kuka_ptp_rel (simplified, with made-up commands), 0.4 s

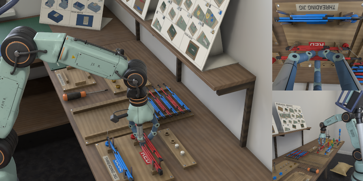R joints 20 3 98 5 62 -82, 455 -147 89, 7 -3 -100, 49 87 1, 16, tips 0 -15 145, 10 4 145, -19 10 146. Torso joints 25. Base. Camera 73 -1149 952, 29 80 -53, 93 -36 -4

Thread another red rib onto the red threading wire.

PTP_REL {A1 -0.36, A2 0.41, A3 0.59, A4 -0.49, A5 -0.90, A6 0.49}
GRIP(0.9)
